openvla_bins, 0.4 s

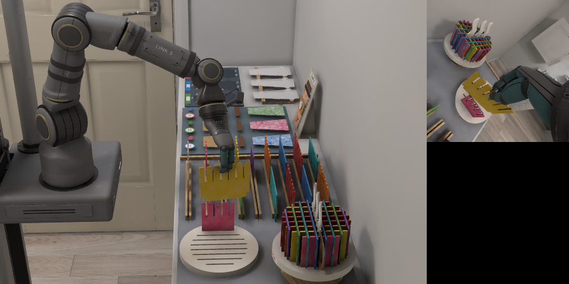R 26 58 1558, 0 87 49, 26 47 -84, 0, tips 13 33 105, 18 44 104, 3 43 104. Base. Camera 1811, 0 -87 -49

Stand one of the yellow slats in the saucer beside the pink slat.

120 134 119 128 155 142 0 128 128 128 128 128 128 128 128 128 128 128 128
